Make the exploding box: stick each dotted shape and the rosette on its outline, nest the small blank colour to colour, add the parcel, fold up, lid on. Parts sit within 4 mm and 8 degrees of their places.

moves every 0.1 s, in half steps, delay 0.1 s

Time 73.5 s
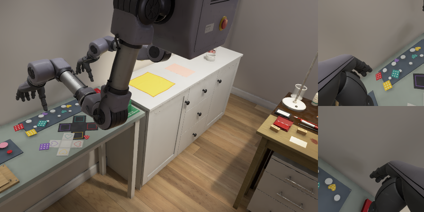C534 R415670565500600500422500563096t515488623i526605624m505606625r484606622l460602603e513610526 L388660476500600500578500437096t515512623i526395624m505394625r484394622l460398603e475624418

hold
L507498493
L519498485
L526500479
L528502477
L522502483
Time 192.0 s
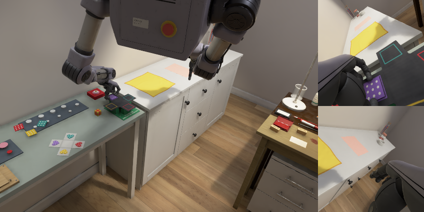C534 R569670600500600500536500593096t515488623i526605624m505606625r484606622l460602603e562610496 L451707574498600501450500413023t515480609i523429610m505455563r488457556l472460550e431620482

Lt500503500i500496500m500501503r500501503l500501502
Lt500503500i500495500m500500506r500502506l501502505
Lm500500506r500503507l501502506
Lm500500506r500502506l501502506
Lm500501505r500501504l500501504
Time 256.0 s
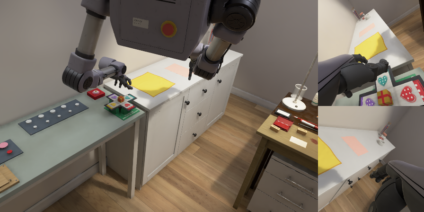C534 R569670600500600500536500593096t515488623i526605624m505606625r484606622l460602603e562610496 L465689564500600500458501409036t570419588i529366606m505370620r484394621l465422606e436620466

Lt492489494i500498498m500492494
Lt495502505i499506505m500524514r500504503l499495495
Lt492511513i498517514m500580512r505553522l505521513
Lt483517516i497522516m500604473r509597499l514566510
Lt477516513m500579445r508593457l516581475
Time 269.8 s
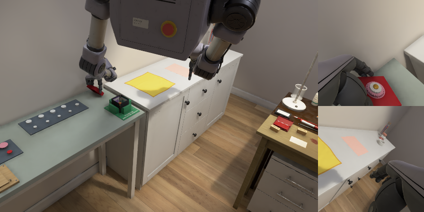C534 R569670600500600500536500593096t515488623i526605624m505606625r484606622l460602603e562610496 L422706594500600500576500435079t515499625i525407627m505405626r488459559l473463554e442621504

L480436472500488500500
L475440461500484500500
L470442449500480500500t499500500m500501500
L466444442499478499500
L467448446499478499500
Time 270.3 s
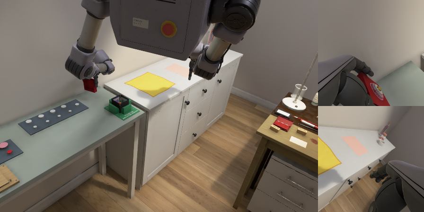C534 R569670600500600500536500593096t515488623i526605624m505606625r484606622l460602603e562610496 L417690584500600501584500445078t515499626i525407627m505405626r488459559l473463554e431620492

L470452452500480500500
L478466464500486500500
L485482478499492501500m500502500
L493492493
L499498499499498499500
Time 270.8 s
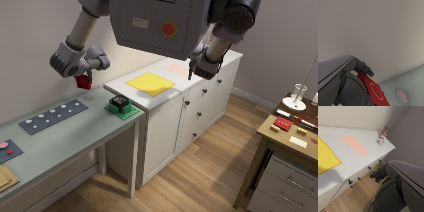C534 R569670600500600500536500593096t515488623i526605624m505606625r484606622l460602603e562610496 L411681575500600500590500456078t515499626i525407627m505405626r488459559l473463554e419615484

L500500500
L500500500500500500500
hold
hold
hold
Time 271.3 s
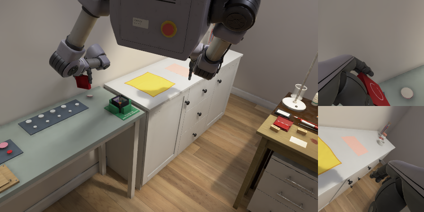C534 R569670600500600500536500593096t515488623i526605624m505606625r484606622l460602603e562610496 L411681575500600500590500456078t515500626i525407627m505405626r488459559l473463554e419615484

Lm500502500
hold
hold
hold
Lt500506499i500495499m500501500r500501505l500500504
Li500498499m500500499r500501507l500500506
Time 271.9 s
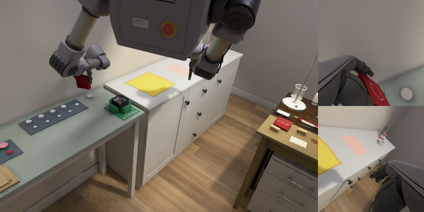C534 R569670600500600500536500593096t515488623i526605624m505606625r484606622l460602603e562610496 L411681575500600500590500456078t515500626i525407627m505405626r488459559l473463554e419615484

Li500499499
Lt500503499i500502499m500499500
Li500500499m500501500
Lt500496501i500500501m500503500r500500499l500499499
Lt500498500i500502500m500502500r500499500l500499500
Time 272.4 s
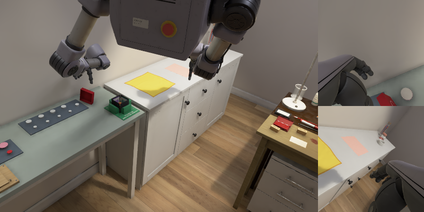C534 R569670600500600500536500593096t515488623i526605624m505606625r484606622l460602603e562610496 L411681575500600500590500456086t515506624i525406625m505405625r489460566l473463560e419615484

Lt500495500m500501500r500499500
Lt500498499r500500501
Lt500497500
Lt500499500m500501500l500501500
Lt500494501i500503500m500504500r500500498l500500498
Lt500499500i500499500m500501500r500500499l500501500
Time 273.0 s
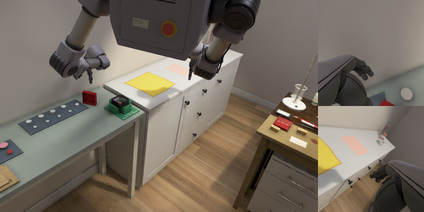C534 R569670600500600500536500593096t515488623i526605624m505606625r484606622l460602603e562610496 L411681575500600500590500456078t515501624i525408625m505407625r489460567l473462560e419615484

L503502494501500499500m500499500
L505502487507500496500t500501499i500498500m500498500r500500501l500500501
L510506472516500494500
L515510457523498490500
L522514442528498486500
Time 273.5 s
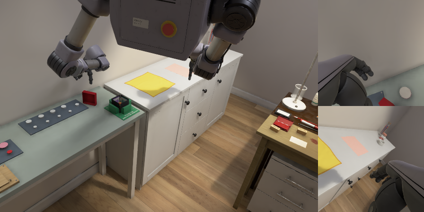C534 R569670600500600500536500593096t515488623i526605624m505606625r484606622l460602603e562610496 L412681572502600505590500456076t515499624i525408625m505408625r489460566l473462560e418614480

L524516437532498484500
L524520435535498485500
L527524435535498485500
L527526435535500485500
L525526436536500483500
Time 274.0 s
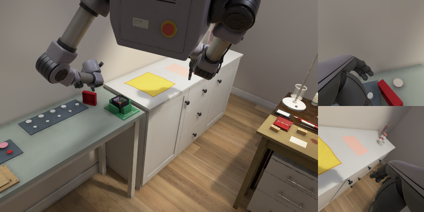C534 R569670600500600500536500593096t515488623i526605624m505606625r484606622l460602603e562610496 L418686558514594532591501458076t515499624i525408625m505408625r489460566l473462560e417609459

L524528435536498483500
L525530439530498483500
L520522460519500488500
L508508485
hold
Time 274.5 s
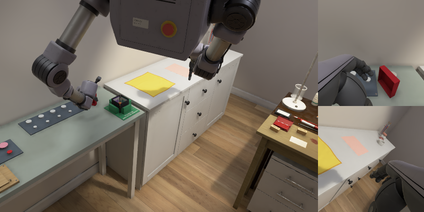C534 R569670600500600500536500593096t515488623i526605624m505606625r484606622l460602603e562610496 L425692544525579556591500459076t515499624i525408625m505408625r489460566l473462560e420605447

hold
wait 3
L499500501
hold
hold
hold
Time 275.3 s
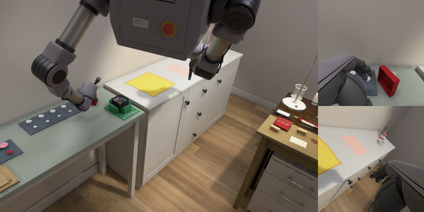C534 R569670600500600500536500593096t515488623i526605624m505606625r484606622l460602603e562610496 L425692544525579556591500459076t515499624i525408625m505408625r489460566l473462560e419604447

L501496507501498507500t500501500i500498500m500498500
L502490514499494517500t500505500i500495500m500495500
L503482527493488531500t500508500i501492500m500492500
L501476537485482543500t500510499i501493500m500490500
L504472548475476550500t500508499m500492500
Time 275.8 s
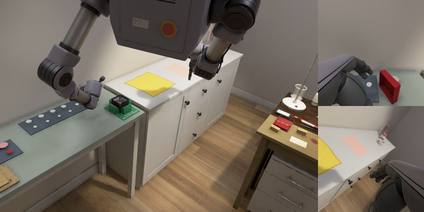C534 R569670600500600500536500593096t515488623i526605624m505606625r484606622l460602603e562610496 L424689547510583555592513464089t515505624i525401625m505402625r489460566l473462560e424607447

L503472554467472549500i500496500
L503472557457470545500
L500476559449470536500
L499480558442472526500i500499500
L497482559437472517500
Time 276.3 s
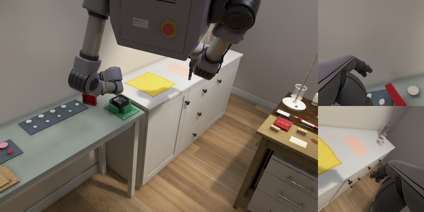C534 R569670600500600500536500593096t515488623i526605624m505606625r484606622l460602603e562610495 L423683559468592521590537476096t515511623i526396625m505395625r489460566l473462560e442621465

L495486556435476508500
L493488558432478500500
L491492555432480491500
L491494552437484484500
L491498546440488479500
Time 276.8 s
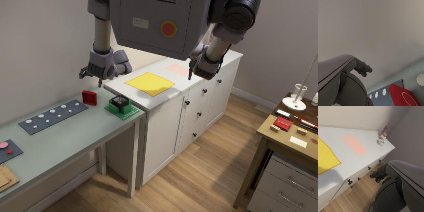C534 R569670600500600500536500593096t515488623i526605624m505606625r484606622l460602603e562610495 L421680571468587462594524475096t515511623i526395625m505395625r489460566l473462560e451624501

L491498541447490478500
L494500529464494481500
L495500515477496486500
L498502504
hold
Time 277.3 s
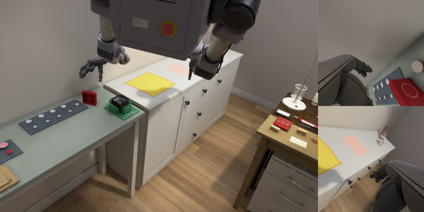C534 R569670600500600500536500593096t515488623i526605624m505606625r484606622l460602603e562610495 L420680577484571431597500477096t515511623i526395625m505395625r489460566l473462560e455614528

L500502500500500500500
hold
hold
hold
R500510500e500510500 L501510499e500512497
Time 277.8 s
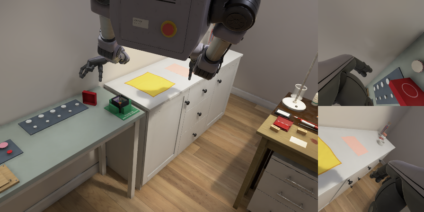C534 R569670600500600500536500593096t515488623i526605624m505606625r484606622l460602603e562610496 L420680578484571431597500477096t515511623i526395625m505395625r489460566l473462560e456613530

R500526500e500526500 L500526500e500528497
R501544499e500540500 L501544499e500540500
R500552500e501544501 L500552500e504542504
R500556500e501544501 L501556501e505542506
R500548500e501544501 L500550500e503544503
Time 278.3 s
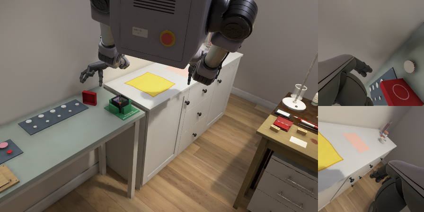C534 R569678600500600500536500593096t515488623i526605624m505606625r484606622l460602603e562616496 L420688577484571431597500477096t515511623i526395625m505395625r489460566l473462560e456620530

R500542500e500544500 L500542500e499544499
R500534500e497546497 L500532500e495550491
Re497532497 L500518500e493536493
hold
R499498501
